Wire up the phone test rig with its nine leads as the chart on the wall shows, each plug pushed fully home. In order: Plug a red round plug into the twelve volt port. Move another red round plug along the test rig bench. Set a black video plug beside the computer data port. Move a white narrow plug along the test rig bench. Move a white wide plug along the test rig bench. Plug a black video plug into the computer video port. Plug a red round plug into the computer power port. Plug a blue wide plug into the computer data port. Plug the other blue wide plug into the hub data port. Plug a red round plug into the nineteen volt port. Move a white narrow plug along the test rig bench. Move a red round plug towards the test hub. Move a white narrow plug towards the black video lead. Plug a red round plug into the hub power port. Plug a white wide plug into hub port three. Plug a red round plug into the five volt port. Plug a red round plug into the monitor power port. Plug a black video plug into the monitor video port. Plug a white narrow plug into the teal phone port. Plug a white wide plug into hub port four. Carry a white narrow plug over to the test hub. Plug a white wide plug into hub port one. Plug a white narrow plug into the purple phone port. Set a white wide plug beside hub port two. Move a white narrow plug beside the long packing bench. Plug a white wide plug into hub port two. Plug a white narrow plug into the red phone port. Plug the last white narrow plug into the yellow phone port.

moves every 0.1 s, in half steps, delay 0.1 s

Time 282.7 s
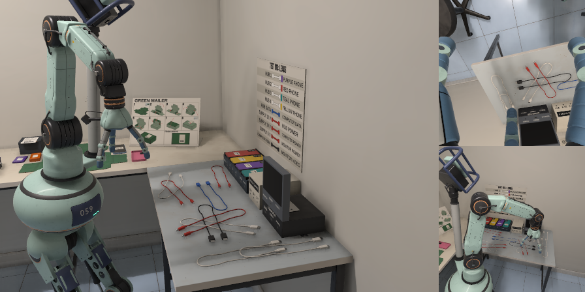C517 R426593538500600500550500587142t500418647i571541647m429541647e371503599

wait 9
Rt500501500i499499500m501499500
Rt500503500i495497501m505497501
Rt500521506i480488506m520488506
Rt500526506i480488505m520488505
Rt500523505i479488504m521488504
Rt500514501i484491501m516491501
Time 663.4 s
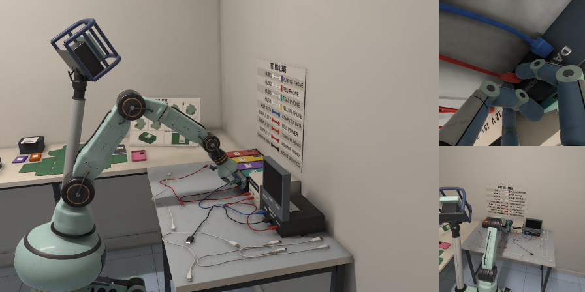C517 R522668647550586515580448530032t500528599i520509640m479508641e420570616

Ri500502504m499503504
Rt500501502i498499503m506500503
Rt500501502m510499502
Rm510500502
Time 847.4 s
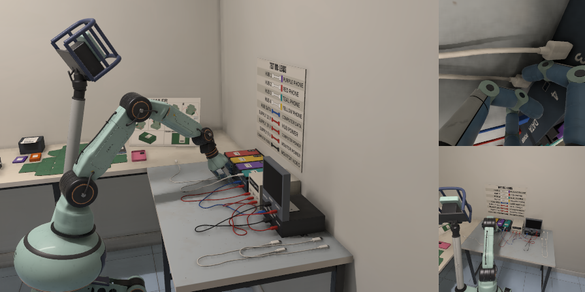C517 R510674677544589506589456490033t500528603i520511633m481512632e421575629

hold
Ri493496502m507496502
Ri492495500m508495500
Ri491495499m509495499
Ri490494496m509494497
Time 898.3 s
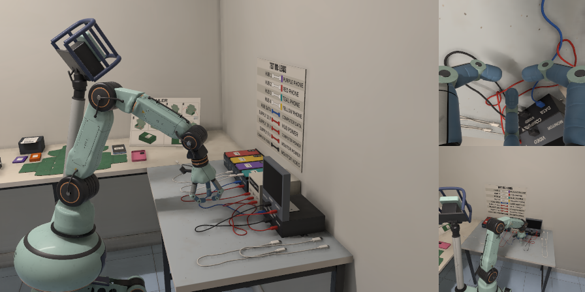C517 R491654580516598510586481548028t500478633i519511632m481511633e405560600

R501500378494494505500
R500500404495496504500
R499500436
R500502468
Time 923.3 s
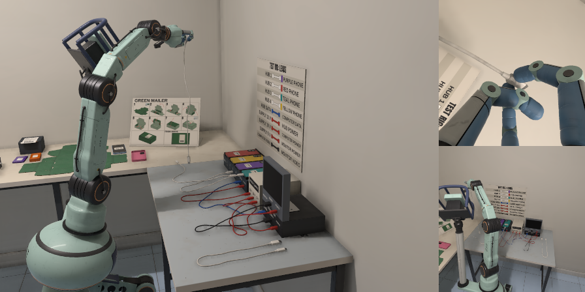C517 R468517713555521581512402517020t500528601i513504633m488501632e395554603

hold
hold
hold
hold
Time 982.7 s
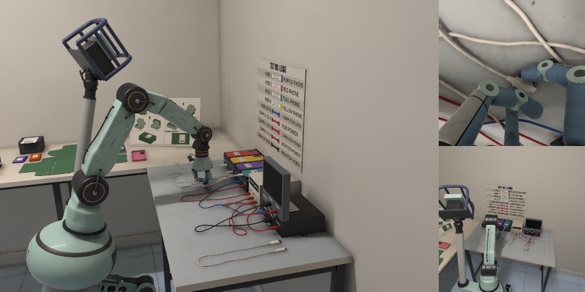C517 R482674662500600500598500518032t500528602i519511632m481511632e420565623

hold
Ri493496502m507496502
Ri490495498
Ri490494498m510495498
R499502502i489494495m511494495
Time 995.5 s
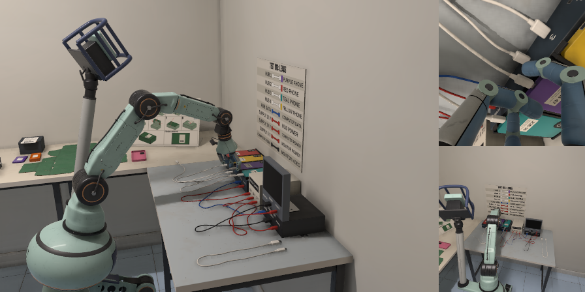C517 R512657673514599507596485524045t500528603i521510641m468523645e430573628

R494496498i498500503m504493498
R497498500497500500500i496499503
Ri496499503
Ri498500503
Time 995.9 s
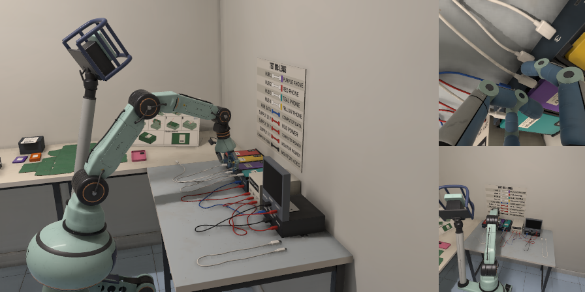C517 R511656673514599504596486525039t500528602i519510644m471516643e430573629

Ri492496501m508497502
Ri492496501
Ri491495500m508496502
Ri490495498m507495502
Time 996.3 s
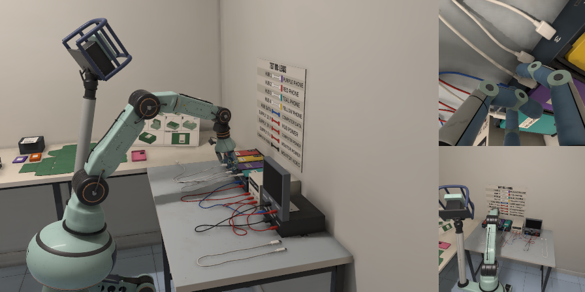C517 R511656673514599504596486525028t500528603i512506646m478513645e430573629

Ri492496498m507495502
Ri492496497m508495501
Ri496498498m510494499
Ri498499499m511494497
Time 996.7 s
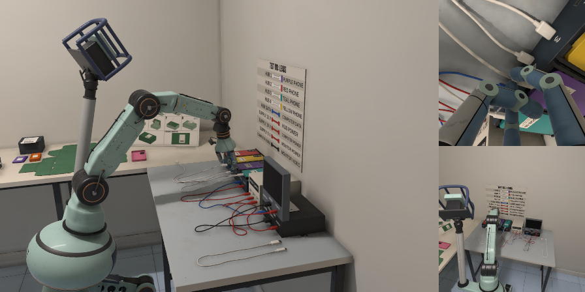C517 R511656673514599504596486525017t500528603i505503645m486507647e430573629

Rm512494497
Rt500500499i499499499m513495495
Rt500500498m514495494
Rt500500499m516494491
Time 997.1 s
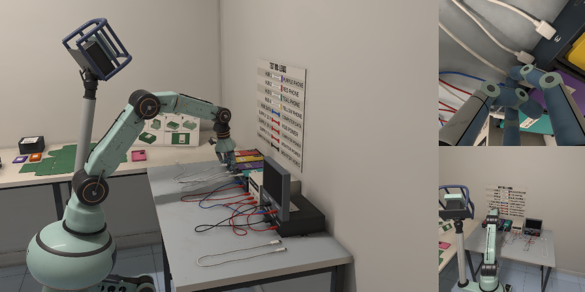C517 R511656673514599504596486525013t500528601i507502645m492504647e430573629

Rm517493489
Rt500500501i496501499m517493489
Rt500500501m517494489
hold
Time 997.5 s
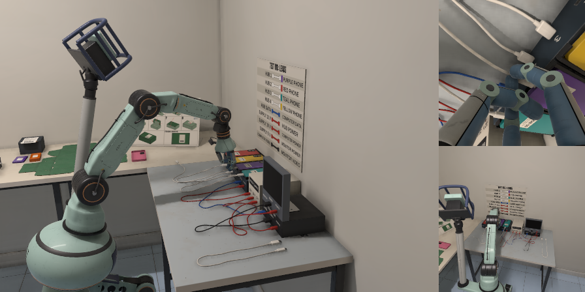C517 R511656673514599504596486525013t500528602i508501645m494503646e430573629

hold
Rt500500498
R502500501m516495490
R504500501
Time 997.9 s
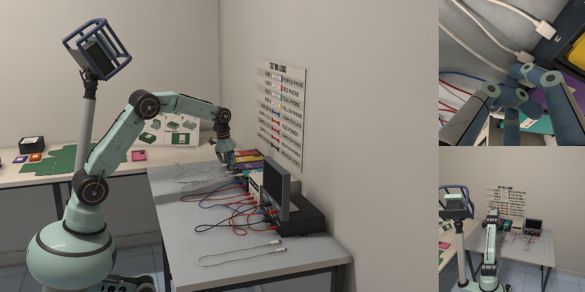C517 R511656673513599504596486525013t500528601i508500645m494503646e430573629

R507500500m516496490
R510498500
R512498501t500500501i493504499m515498491
R512498504t500500502i489507499m515501492
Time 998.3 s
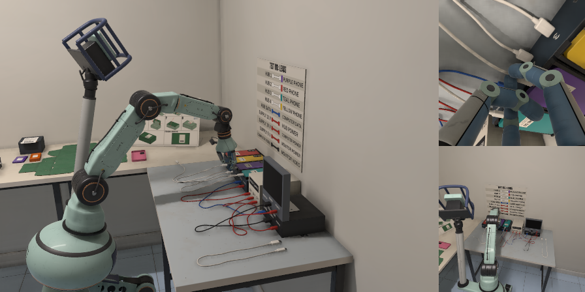C517 R512656673513599504596486525012t500528600i508498644m494500645e431574629

R514498505i487509499m515504492
R515498503i487508499m515507493
R517500504m515507493
R515500506t500500499i489510498
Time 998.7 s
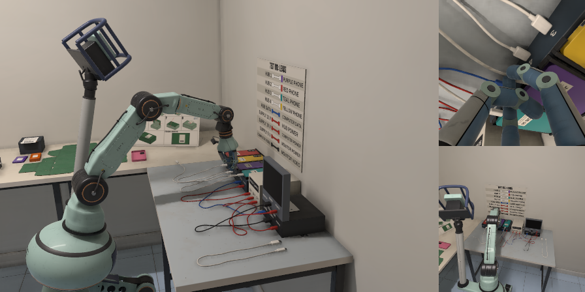C517 R514656673513599504596487525012t500528602i505497644m492500646e432575630

R500500500500500500500
hold
hold
Ri498505499m509500496
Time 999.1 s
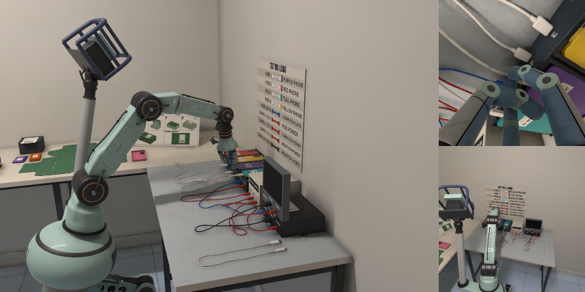C517 R513656673512599503596487525012t500528601i505500645m491502646e432575629

Ri498507498m513500493
Rt500500501i498510498m516500492
R504500501501500498500i495513497m518501490
R502500501i493512499m520502489
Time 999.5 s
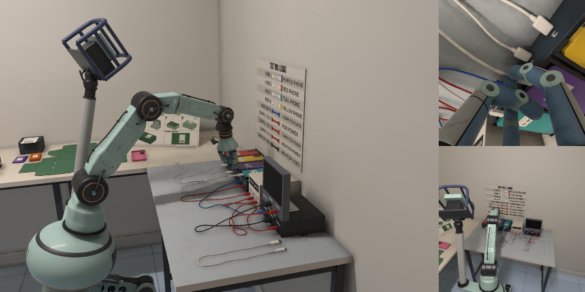C517 R513656673512599504596487525012t500528602i508500643m494502645e432575629

R497500500i490510501m520501489
hold
hold
hold
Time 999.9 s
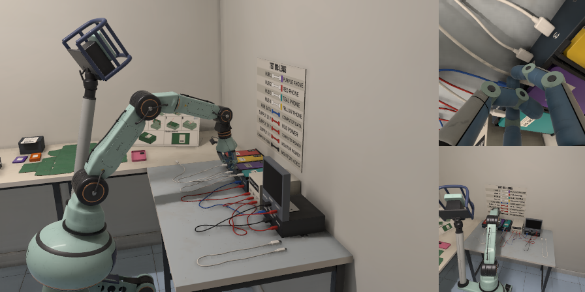C517 R512656673513599504596487525013t500528602i508503645m494505646e431574629

Rt500500499i499500500m499500500
Ri508504500m492505500
hold
Rt500500501i507506499m494507499
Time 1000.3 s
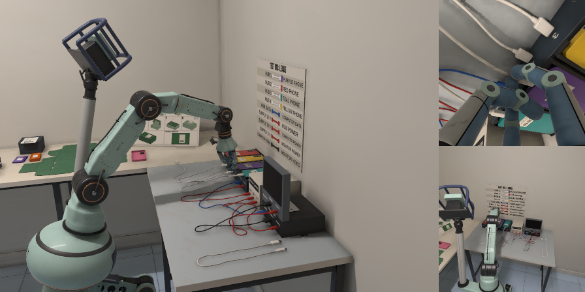C517 R513656673513599504596486525020t500528601i512503644m489507646e431574629

Ri506508499m494507499
Ri505510498m494504500
Ri505512500m496501501
Rt500500498i505507501m499499501
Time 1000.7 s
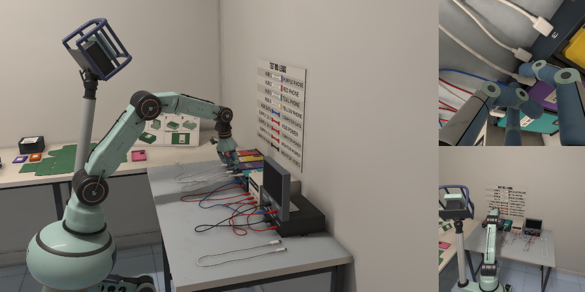C517 R513656673513599504596486525032t500528602i518513642m483513646e431574629

Ri502499503
Ri499495503m500498501
hold
Ri498497501
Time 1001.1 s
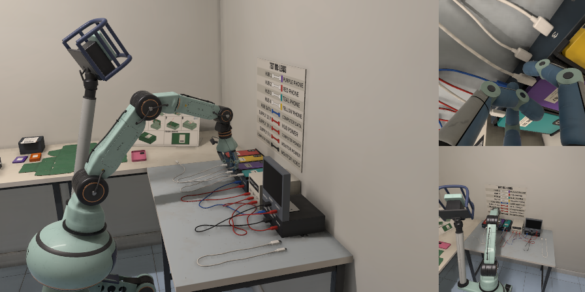C517 R513656673513599504596486525032t500528600i520512646m482511647e431574629

Rt500500501
R500496500t500490512i501501492m498501491
R494476498t500463528i504503489m495503488
R483454493t500455529i503502489m495502489
R457448474t500462519i502501493m497501493
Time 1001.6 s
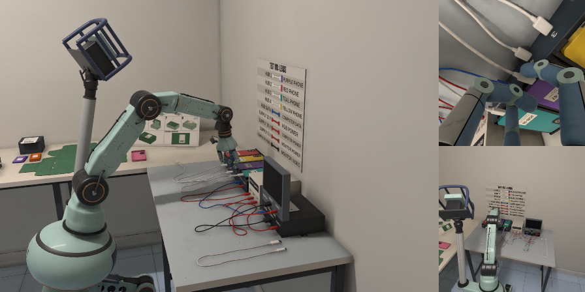C517 R512652673513599504596486525018t500506621i520511637m481511637e429572628

R437454450500498497500t500478508
R461472413
R500490382501498498500
R528502370t500499498
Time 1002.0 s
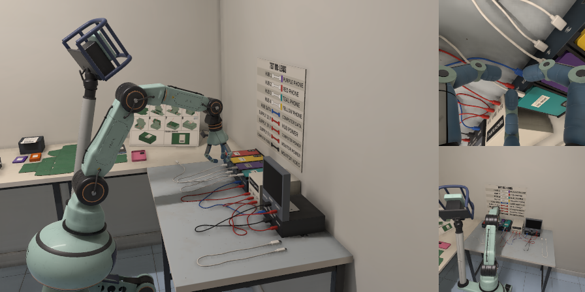C517 R503644659515599504595484526032t500476634i520512632m479512632e418563618

R532502368498498499500t500500498
R533502374500498497500
R534502369500498497500
R534502369500498497500
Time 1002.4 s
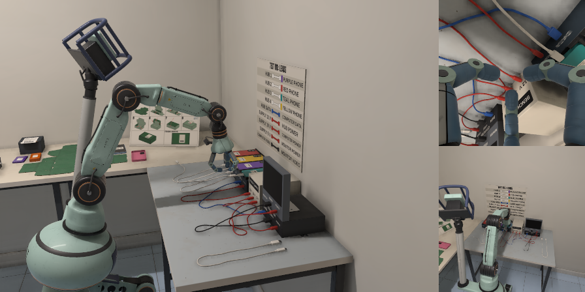C517 R510645631516599506595483528032t500475632i521512632m479512632e418562612

R533500374
R533502374498498496500
R534502372499498494500
R534502369
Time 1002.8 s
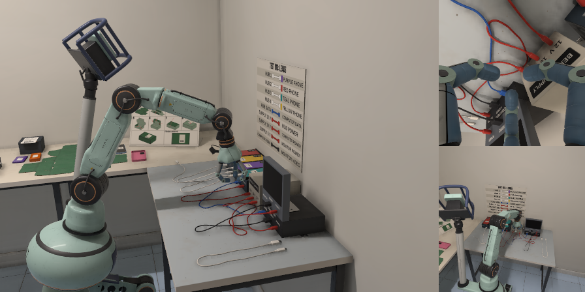C517 R516645606518598506594481529032t500475632i521512632m479512632e421563607

R534502369500498497500
R534504372500498497500
R534502369498498496500
R533502374498498496500
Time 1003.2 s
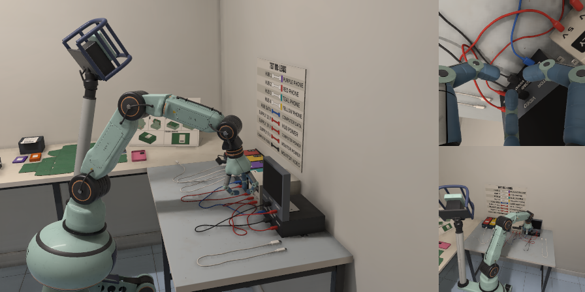C517 R524645575520598508593479531032t500475632i521512632m479512632e432571595

R533502371
R534506372500500497500
R538512377501498496500
R549536407
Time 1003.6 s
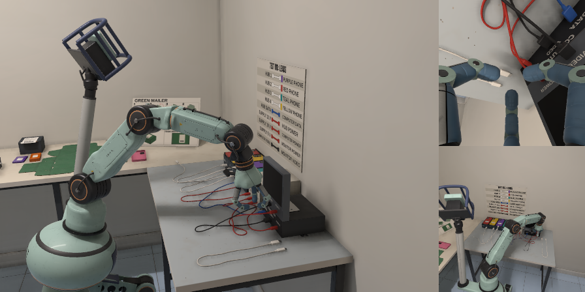C517 R531646547521597508592477532032t500475632i521512632m479512632e443584580

R561558438500500497500
R556560473500500497500
R537546499
R520524507
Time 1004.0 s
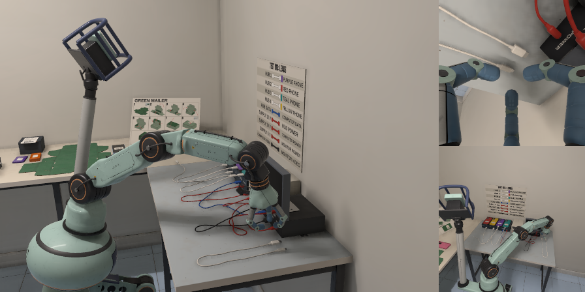C517 R542657535522597509591476533032t500475632i521512632m479512632e452601571

hold
hold
hold
Rt500511504
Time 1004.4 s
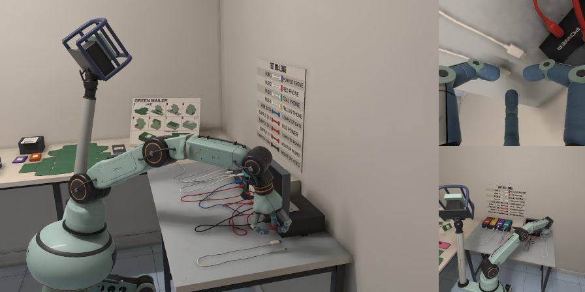C517 R544659536523597508591476533032t500475632i521512632m479512632e453602571

hold
Rt500517495
Rt500520489
Rt500520488
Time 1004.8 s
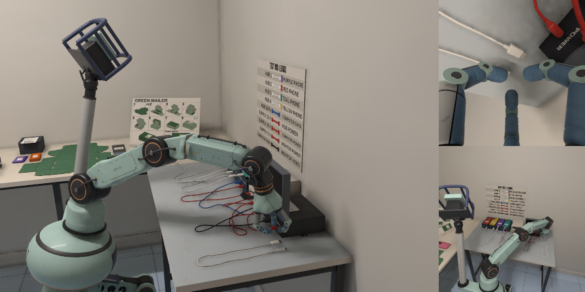C517 R544659536523597508591476533022t500491632i521512632m479512632e453602571

Rt500518486
Rt500516484
Rt500515484
Rt500513486
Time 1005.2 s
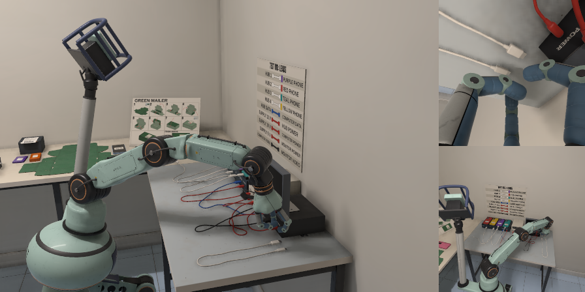C517 R544659536523597508591476533026t500515614i521512632m479512632e453602571

Rt500510488
Rt500506493
Rt500503497
R499502502
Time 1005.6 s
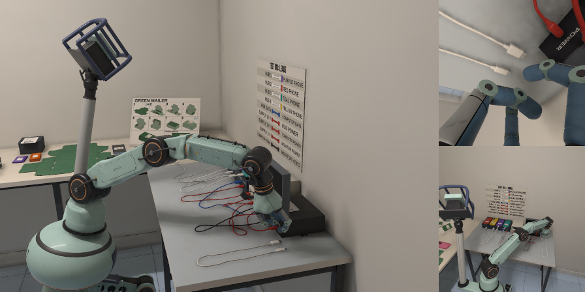C517 R544659536523597508591476533034t500527600i521512632m479512632e453602571

R499510504500504500500t500501501
R500520507500512500500
R499534512500522500500t500501502
R498546516500530500500
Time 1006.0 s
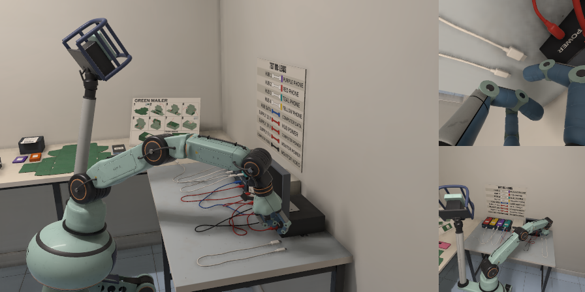C517 R544662537524597507593476527035t500528601i521512632m479512632e452599574

R497550515500530500500t500500501
R496548512500526500500
R498538506500516500500
R499526502
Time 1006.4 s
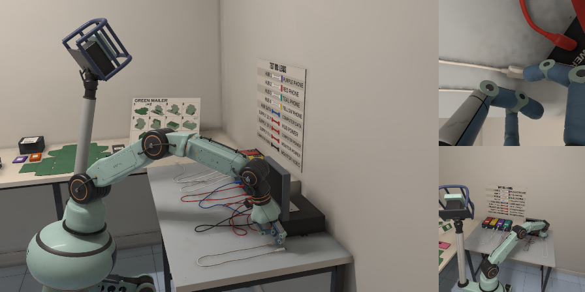C517 R543672540524597502597476507035t500529602i521512632m479512632e452597577

R500518500
R500512500
hold
hold
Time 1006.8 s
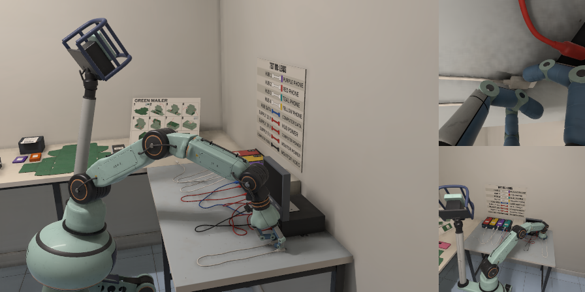C517 R543675540525597502597475506035t500528602i520512631m479512631e452597577

hold
R497504500
R494500501
Ri501500501
hold
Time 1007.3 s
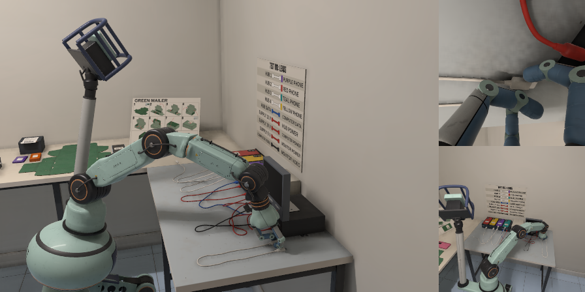C517 R543675540525597502597475506035t500528602i520512632m479512632e452596577

hold
Ri493496502m507496502
hold
Ri495496502m505497502
Ri500499502m500499502
Ri503500503m497500503
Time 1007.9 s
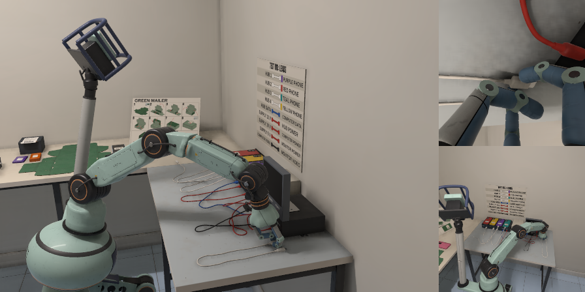C517 R543674540525597502597475506027t500528602i515509634m484509634e452596577

Ri504500503m496500503
Rt500500499i505500503m495500503
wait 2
R500506500
hold
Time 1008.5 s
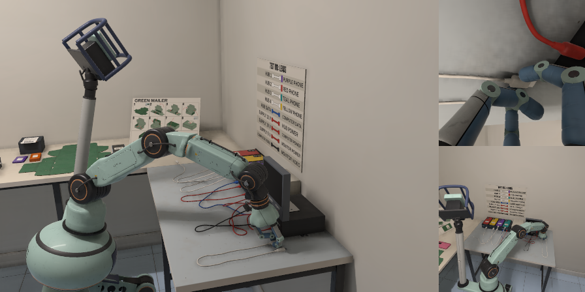C517 R543674540525597502597475506028t500528601i517509635m483509635e451596577

hold
Rt500500501i493496502m507496502
R501506498
hold
Ri496498500m504499500
Rt500500498i496499500
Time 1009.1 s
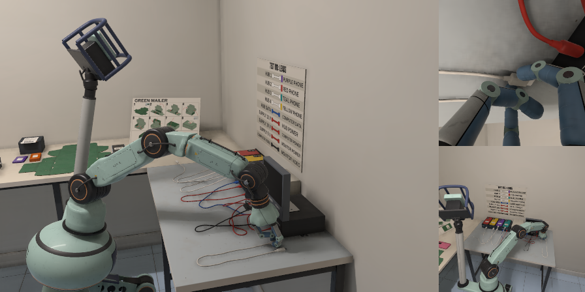C517 R543673540525597502597475506024t500528601i515507637m486507637e451596577

Rt500499498m503499500
R500512500
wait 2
R496490495500498497500
R491464489501496496500
R486430482500492493500t500501502m504499499
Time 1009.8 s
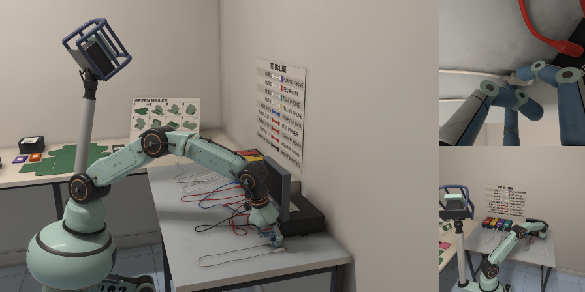C517 R542671539526596502596474507024t500527600i514507639m485506638e450593577

R482412477501490491500i495498499m505499499
R478406479501500488500i494497500m506498500
R480406483502512484500t500500498
R481404492501522481500i493497499
